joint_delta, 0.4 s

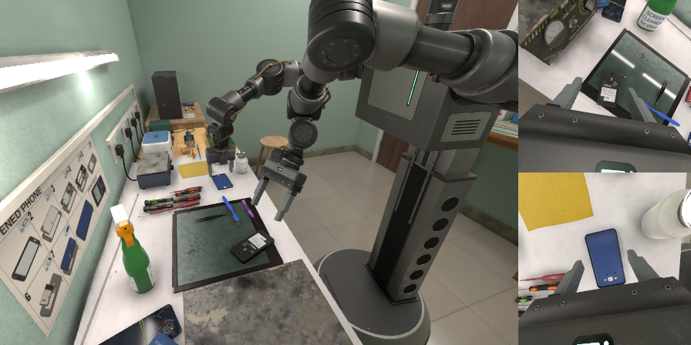R joints 85 5 -122 46 -71 5 30, 658 -245 50, 7 -27 -96, -97 -26 0, 79. L joints 106 1 -131 112 -75 -22 54, 539 168 149, 49 31 -81, 54 -84 0, 79. Torso joints 738. Camera 636 651 521, -14 -87 -48, -99 16 0

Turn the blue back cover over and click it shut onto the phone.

R500500500501500500500500 L508503505508496507502500
